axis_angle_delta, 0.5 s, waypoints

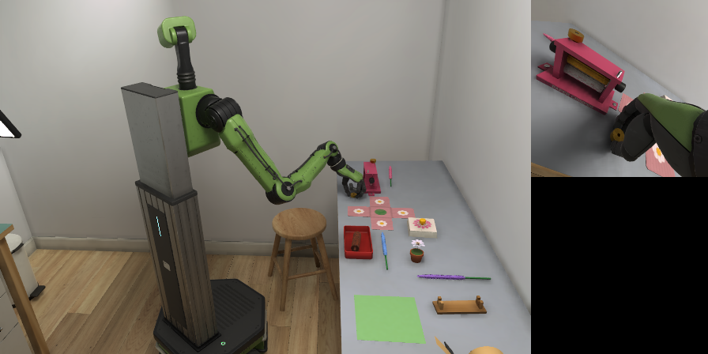R 497 -426 16, 0 0 -100, 50 -87 0, 17, tips 15 32 123, 24 65 125, 6 64 124, -10 40 63. Base. Camera -822 -1332 872, 61 66 -43, 71 -70 -6

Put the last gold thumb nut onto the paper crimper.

position: 2.9 -0.4 9.3; rotation: -0.03 -0.02 -1.00 3.1; gripper: 0.2; thumb: 0.1 2.2 -0.8; index: -0.2 -1.3 -0.4; middle: 0.0 -1.0 -0.4; ring: 0.0 0.1 -0.6
